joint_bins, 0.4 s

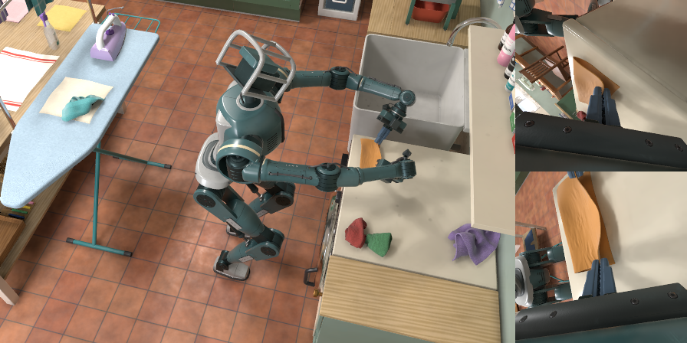R joints 94 1 -111 33 -33 91 -56, 545 7 876, -40 46 -79, 89 0 -45, 2. L joints 78 31 -70 49 121 -103 125, 535 174 878, -38 -63 -68, 86 2 -50, 2. Torso joints 281. Base. Camera 371 -1301 2458, -14 60 -79, 97 24 0

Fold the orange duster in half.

128 128 128 128 128 127 128 36 128 128 128 128 128 128 128 37 128 128 128 128
